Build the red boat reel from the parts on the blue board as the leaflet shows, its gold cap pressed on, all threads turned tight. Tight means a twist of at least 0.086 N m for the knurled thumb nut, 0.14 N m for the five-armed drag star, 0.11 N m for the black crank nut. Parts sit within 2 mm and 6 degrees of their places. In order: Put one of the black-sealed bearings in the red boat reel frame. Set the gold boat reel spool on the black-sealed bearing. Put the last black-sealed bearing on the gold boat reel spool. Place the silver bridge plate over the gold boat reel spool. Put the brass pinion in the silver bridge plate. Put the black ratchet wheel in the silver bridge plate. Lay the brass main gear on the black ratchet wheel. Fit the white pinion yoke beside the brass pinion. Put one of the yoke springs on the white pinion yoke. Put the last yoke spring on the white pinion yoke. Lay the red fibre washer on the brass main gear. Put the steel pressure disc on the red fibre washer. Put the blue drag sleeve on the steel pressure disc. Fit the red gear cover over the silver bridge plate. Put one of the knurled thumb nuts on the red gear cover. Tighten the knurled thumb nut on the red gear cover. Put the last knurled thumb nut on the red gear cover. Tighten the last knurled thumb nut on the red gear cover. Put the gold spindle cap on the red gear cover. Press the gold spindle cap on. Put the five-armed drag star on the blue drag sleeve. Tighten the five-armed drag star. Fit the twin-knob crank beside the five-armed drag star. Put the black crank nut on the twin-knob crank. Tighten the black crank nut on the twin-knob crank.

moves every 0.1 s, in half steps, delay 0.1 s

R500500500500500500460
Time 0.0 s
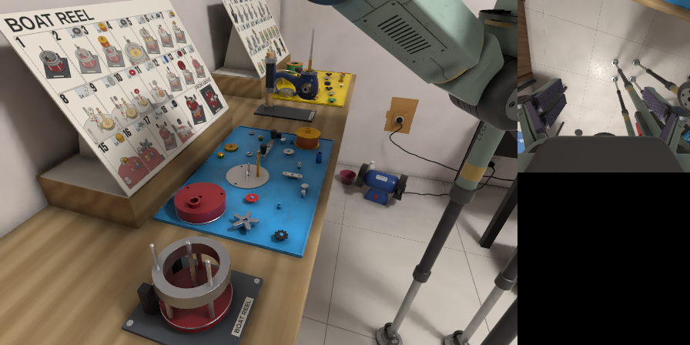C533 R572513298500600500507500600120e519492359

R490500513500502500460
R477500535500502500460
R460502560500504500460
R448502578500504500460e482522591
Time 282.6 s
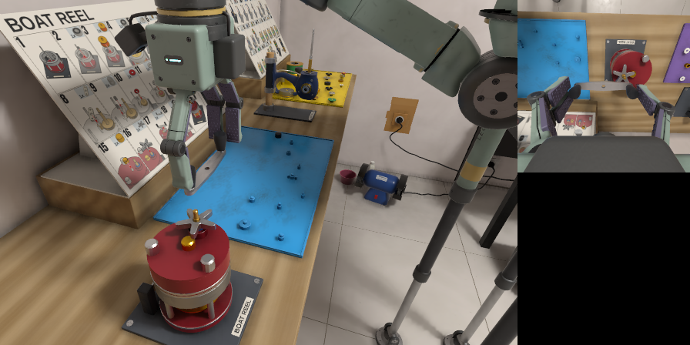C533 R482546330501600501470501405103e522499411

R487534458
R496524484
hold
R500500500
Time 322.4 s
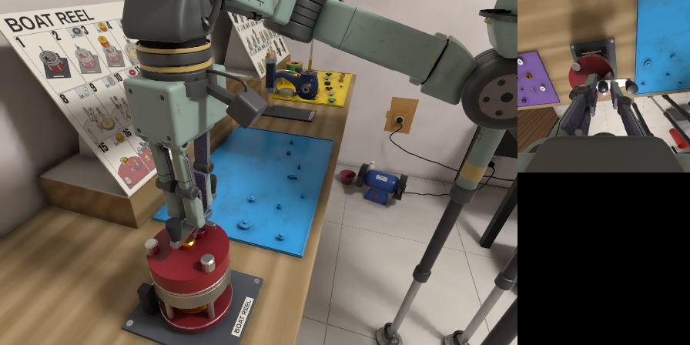C533 R480555322500600500525500597022e513514404

R498502499502392501500
R500498500502394501500
R501500498500426500500
R500500500500462500500
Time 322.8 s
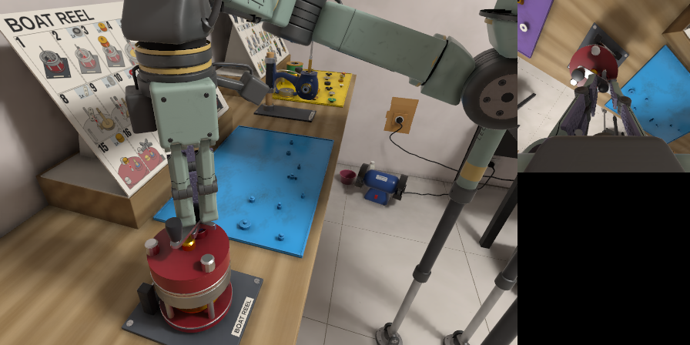C533 R479555322500600500460500592022e513514403

R500500500500484500500
R500500500
hold
R500500500500500500478
hold
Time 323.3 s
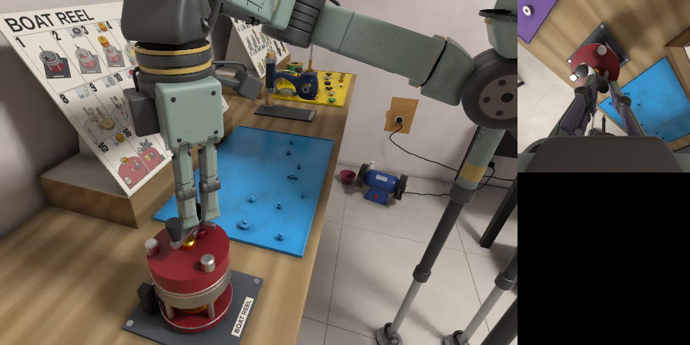C533 R479555322500600500450500587022e513515403

hold
hold
hold
R500500500
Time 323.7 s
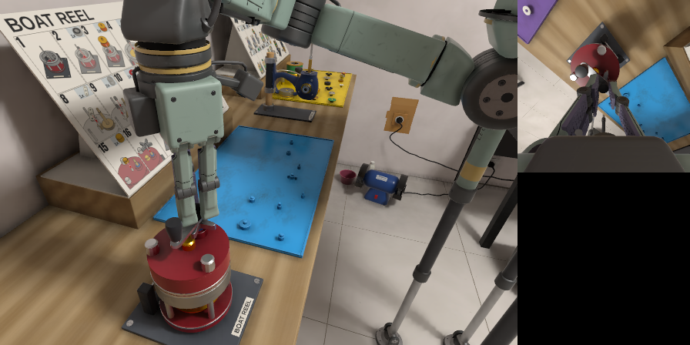C533 R479555322500600500450500587017e513515403

R500500500500508500500
R500500500500546500500
R500500500500588500500
R500500500500608500500e510472503
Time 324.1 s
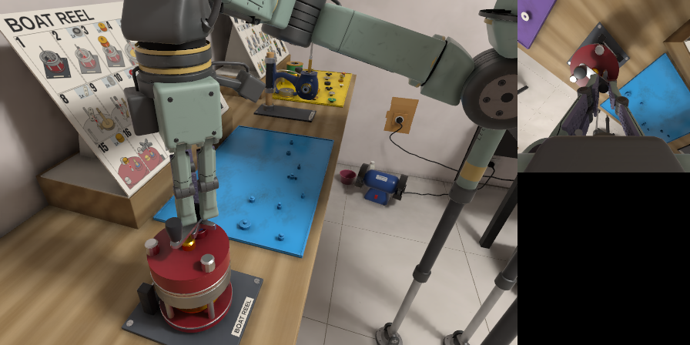C533 R479555322500600500463500593016e513514403

R500500500500610500500
R500500500500608500500
R500500500500612500500
R500500500500614500500
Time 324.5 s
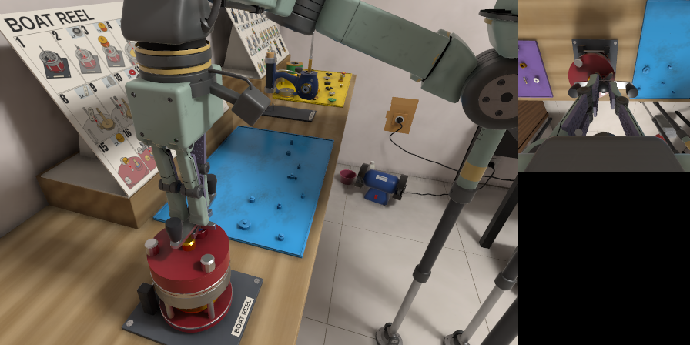C533 R479555322500600500541500591016e515508404

R500500500500610500500
R500500500500608500500e508484502
R500500500500610500500e503496502
R500500500500610500500e502498501
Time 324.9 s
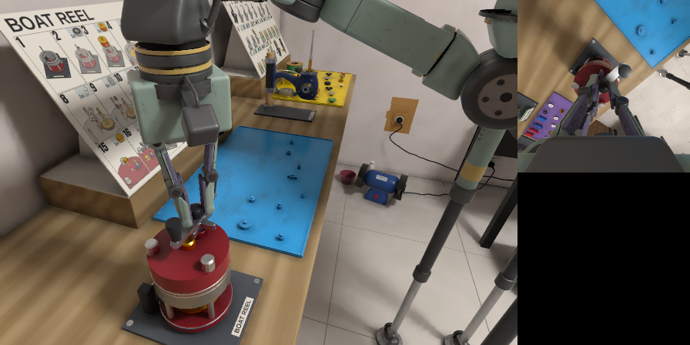C533 R480555322500600500598500521016e517503404

R500500500500612500500e497506501
R500500500500610500500
R500500500500612500500e500498500
R500500500500610500500e498504499
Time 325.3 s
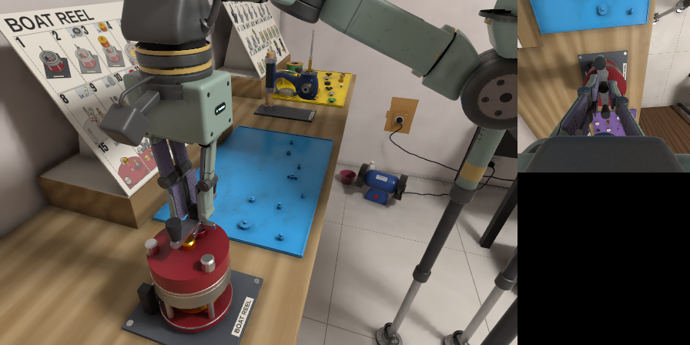C533 R480555322500600500587500451016e517503404

R500500500500610500500e499500497
R500500500500610500500e498504499
R500500500500610500500
R500500500500612500500e499498497
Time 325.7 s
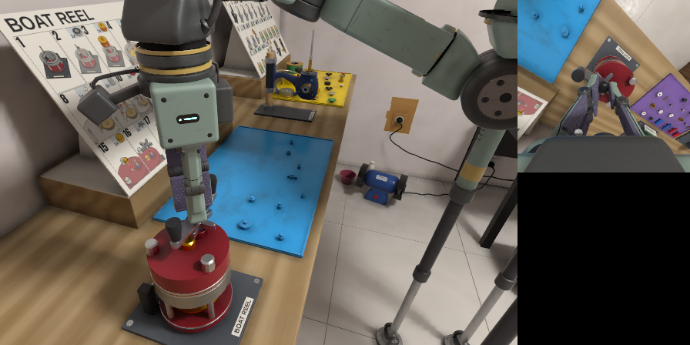C533 R480555322500600500524500403016e517504404

R500500500500610500500e497504498
R500500500500612500500e499500497
R500500500500612500500e498504499
R500500500500610500500
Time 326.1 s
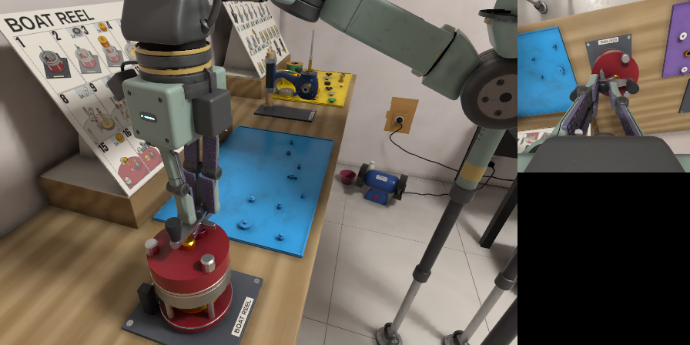C533 R479555322500600500444500417016e517503404

R500500500500614500500e506482497
R500500500500612500500
R500500500500606500500
R500500500500568500500
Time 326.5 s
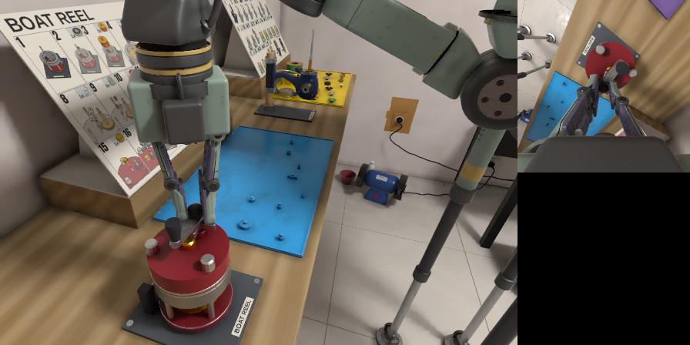C533 R479555322500600500400500494016e519498403

hold
hold
hold
R500500500500500500510
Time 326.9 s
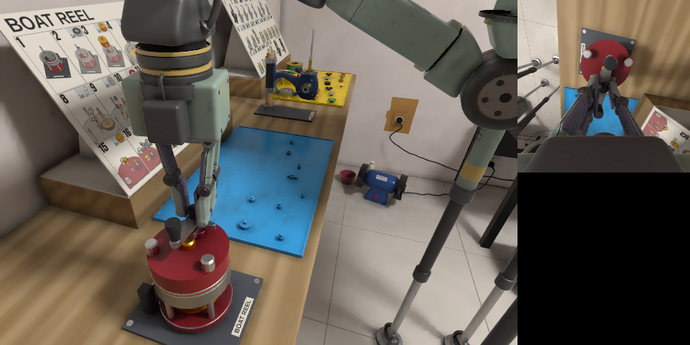C533 R479555322500600500401500513016e520497403

R500500500500500500505
hold
hold
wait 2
R500478500e496508500
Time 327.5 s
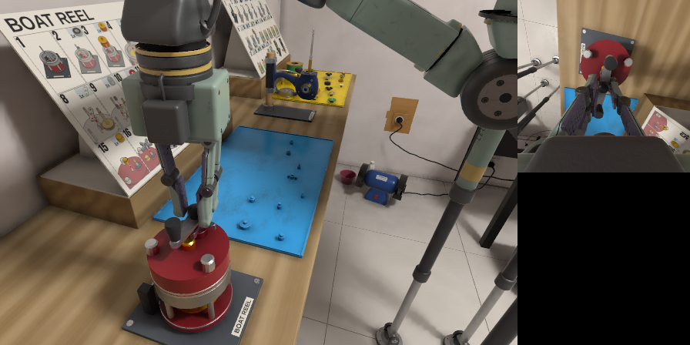C533 R479555322500600500401500513021e520497403

R500452500e494510499
R500430500e499494490
R500422500500500500529
R500432500
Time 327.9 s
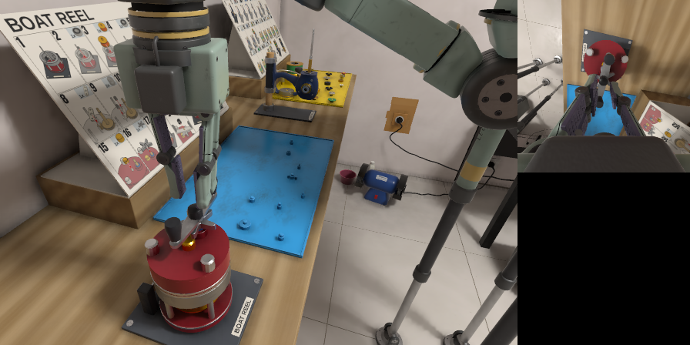C533 R479546322500600500401500513021e519498402

R500452500
R500476500
hold
hold
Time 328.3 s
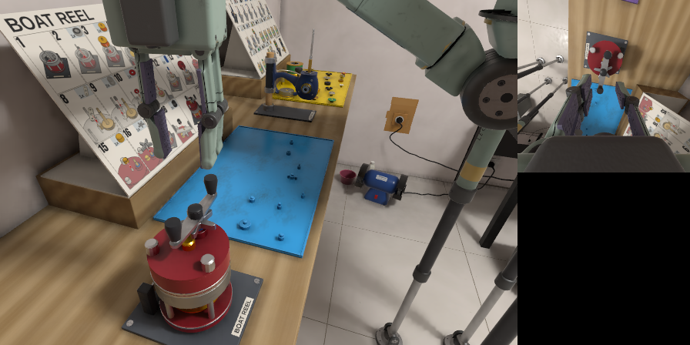C533 R479535322500600500401500513045e521493400

hold
hold
hold
hold
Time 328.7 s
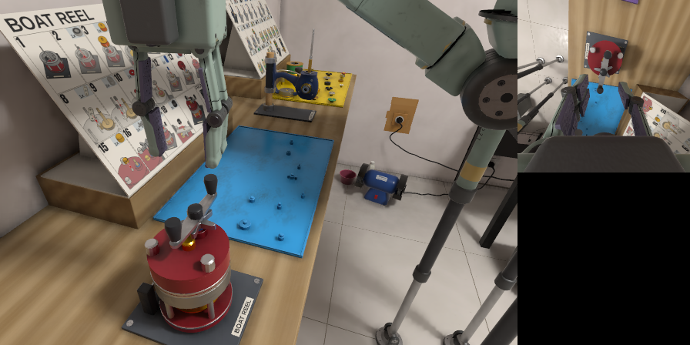C533 R479535322500600500401500513050e521493400

hold
hold
hold
hold
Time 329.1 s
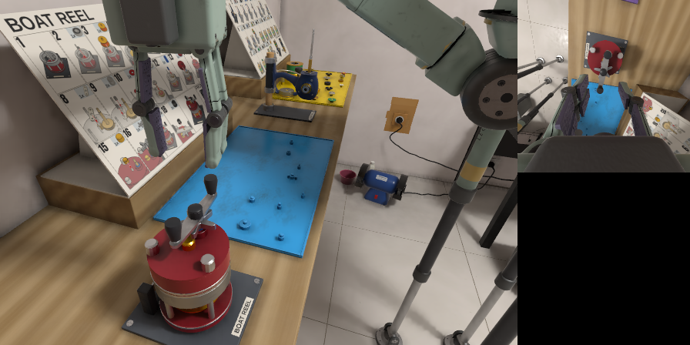C533 R479535322500600500401500513050e521493400

done
